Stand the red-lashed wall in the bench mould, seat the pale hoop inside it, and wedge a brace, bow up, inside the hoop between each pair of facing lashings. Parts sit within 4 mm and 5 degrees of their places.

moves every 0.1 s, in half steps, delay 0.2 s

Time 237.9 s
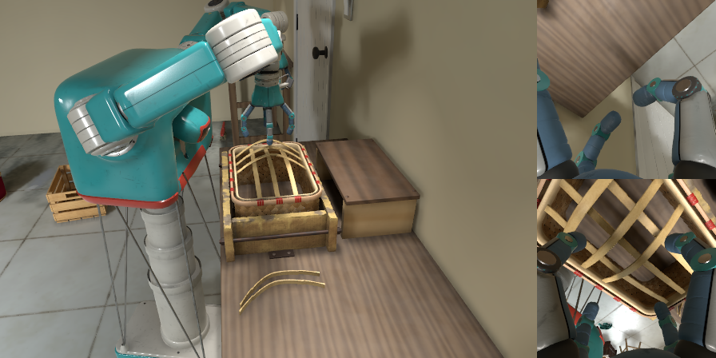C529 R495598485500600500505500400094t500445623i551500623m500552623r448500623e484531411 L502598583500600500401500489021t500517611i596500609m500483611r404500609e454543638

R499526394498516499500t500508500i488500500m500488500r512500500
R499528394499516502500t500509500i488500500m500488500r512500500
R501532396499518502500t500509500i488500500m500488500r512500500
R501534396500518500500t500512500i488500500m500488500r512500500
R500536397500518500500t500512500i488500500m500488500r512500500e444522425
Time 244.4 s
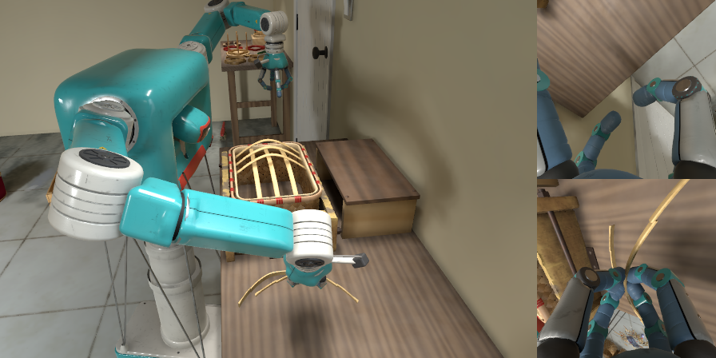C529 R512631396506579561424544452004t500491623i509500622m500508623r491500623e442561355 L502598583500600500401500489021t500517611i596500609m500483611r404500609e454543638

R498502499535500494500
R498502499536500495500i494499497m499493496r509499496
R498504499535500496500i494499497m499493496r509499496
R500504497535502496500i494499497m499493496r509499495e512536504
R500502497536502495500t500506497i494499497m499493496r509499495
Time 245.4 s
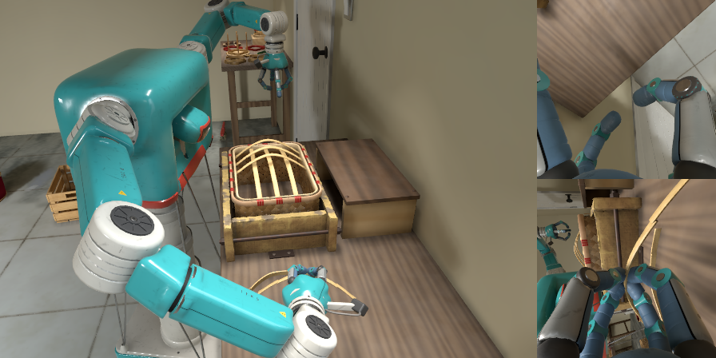C529 R512633396510524597428569491004t500491623i509500622m500508623r491500623e446582357 L502598583500600500401500489021t500517611i596500609m500483611r404500609e454543638

R497520500512500501500i495499498m499493497r509499496
R499528502506500499500i494499497m499493496r509499495
R500528500i494499497m499493496r509499495
R500524500i494499497m499493496r509499495
R497514500i495499497m499493496r508499495
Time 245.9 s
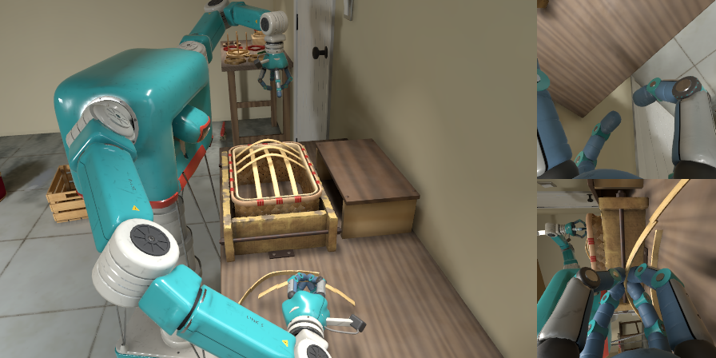C529 R512639396511514599429570498004t500491623i509500623m500508623r491500623e448591360 L502598583500600500401500489021t500517611i596500609m500483611r404500609e454543638

Ri495499497m499493496r508499495
Ri495499498m499493497r508499496
Ri495499498m499493497r509499496
Ri495499498m499493497r509499496
R500500500i495498497m499493496r509499495
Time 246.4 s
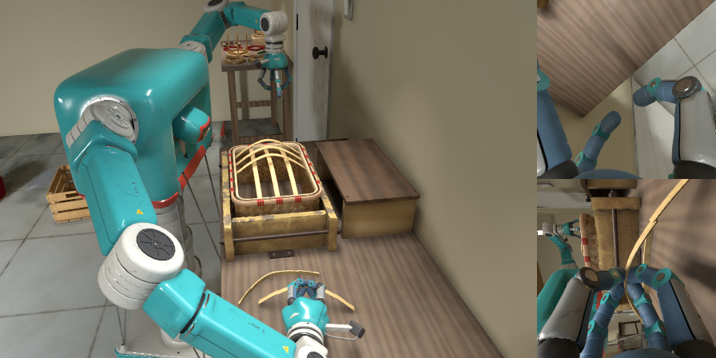C529 R512641397510514598429570498004t500491623i509500623m500508623r491500623e449592361 L502598583500600500401500489021t500517611i596500609m500483611r404500609e454543638

R500502500i495498497m499493496r509498495
R499502502i495498497m499493496r509498495
R499502502i495498498m499493497r508498496
R499502502i495498498m499493497r508498496
R500502500i495498498m499493496r508498495
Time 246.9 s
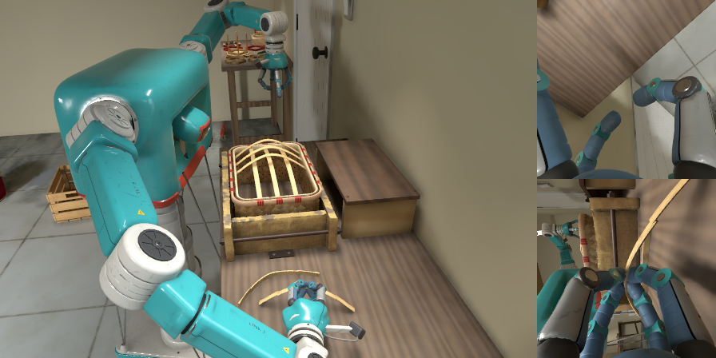C529 R512642397511514598429570498004t500491623i509500622m500508623r491500623e449593361 L502598583500600500401500489021t500517611i596500609m500483611r404500609e454543638

R500498500i495498498m499493496r509498495
Ri495498498m499493496r509498495
Ri495498498m499493497r509498496
Ri495498498m499493497r509498496
Ri496498498m499493497r509498495
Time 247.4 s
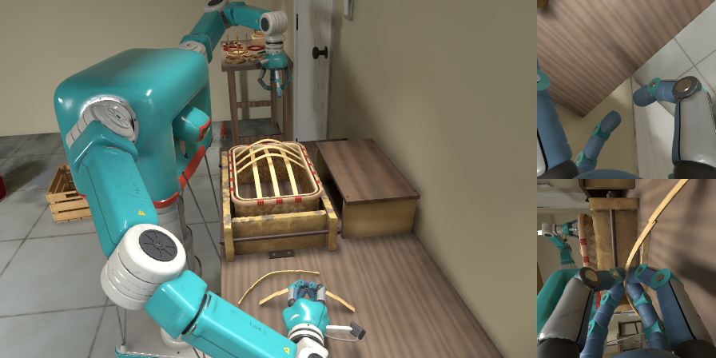C529 R512642397510514598429570498004t500491623i509500623m500508623r491500623e449593362 L502598583500600500401500489021t500517611i596500609m500483611r404500609e454543638

Ri495498498m499493496r509498495
Rt500504498i499499499m499497498r506498497
R498498499t500503498i499499499m499497498r505498497
R498498496i499499499m499497498r505498497
R498498496i498499499m499496498r505498497
R498498496i499499500m499497499r505498498
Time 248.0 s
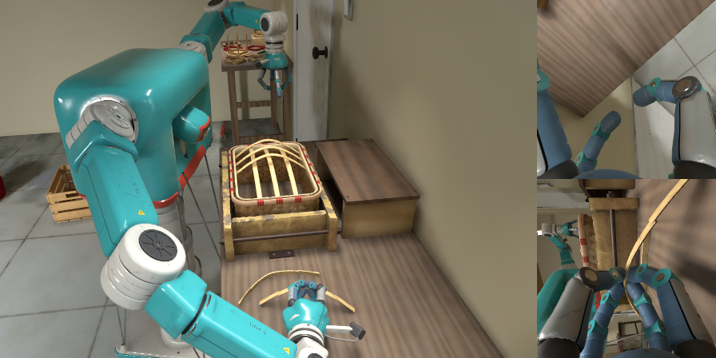C529 R512642396511514598429570498005t500491623i509500623m500509623r491500623e449593362 L502598583500600500401500489021t500517611i596500609m500483611r404500609e454543638

R498498496t500503499i499499500m499497499r505498498
R498498496t500502499i499499500m499498499r504499498
R500498497t500501499m500499499r502499499
Rt500499500i500500499m500501500r499500500
R498496499t500498500i502500500m500502500r498500500
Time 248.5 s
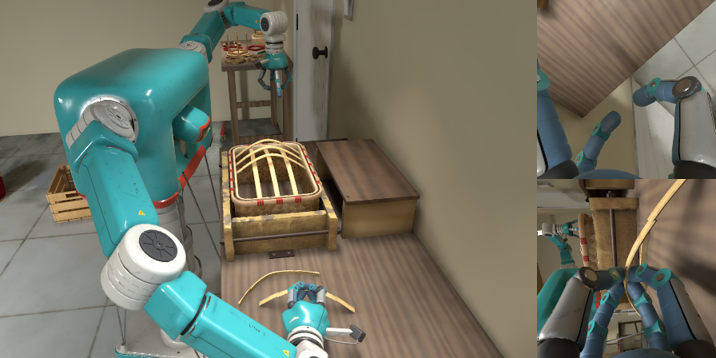C529 R512642395511514598429570498005t500490623i510500623m500509623r490500623e449593362 L502598583500600500401500489021t500517611i596500609m500483611r404500609e454543638

Rt500497500i504500500m500503500r497500500
Rt500496500i505500500m500504500r496500500
Rt500492500i509500500m500510500r491500500
Rt500493500i508500500
Rt500495500
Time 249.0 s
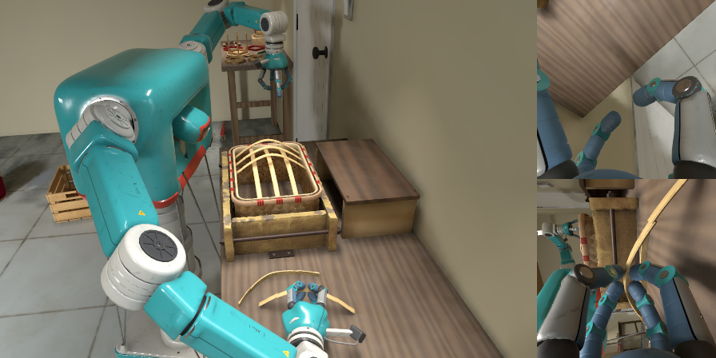C529 R512642395510514598429570498016t500485623i514500623m500514623r485500623e449593362 L502598583500600500401500489021t500517611i596500609m500483611r404500609e454543638

hold
hold
hold
hold
hold
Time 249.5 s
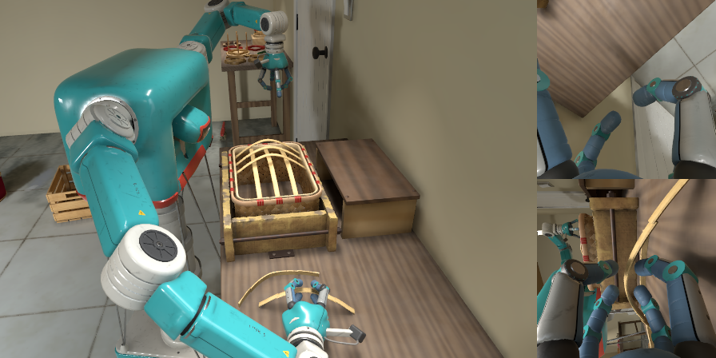C529 R512642395510514598429570498027t500480623i520500623m500521623r480500623e449593362 L502598583500600500401500489021t500517611i596500609m500483611r404500609e454543638

R499498494
R498498489
R497496488
R497496488
R498496483
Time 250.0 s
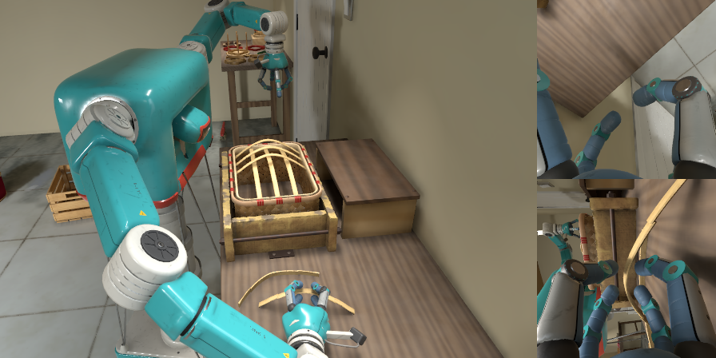C529 R512642393510514598429570498027t500480623i520500623m500521623r479500623e450594362 L502598583500600500401500489021t500517611i596500609m500483611r404500609e454543638

R497494480
R497486480
R496478482
R496466482494500501500
R496458482489500502500
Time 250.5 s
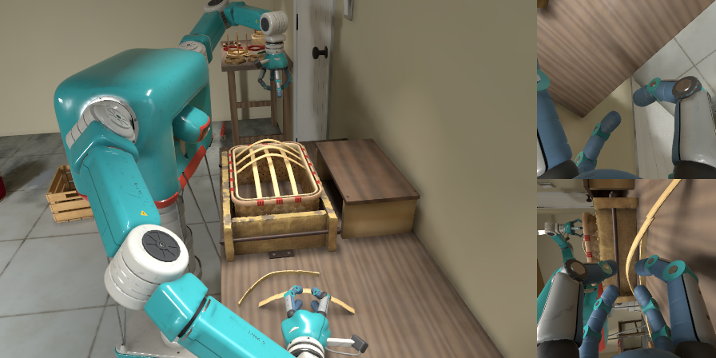C529 R511639388510514598429570498027t500480623i520500623m500521623r479500623e450593362 L502598583500600500401500489021t500517611i596500609m500483611r404500609e454543638

R497464488480500503500
R499474494473500502500
R498480499468500503500
R499482502464500505500
R499482502462500504500
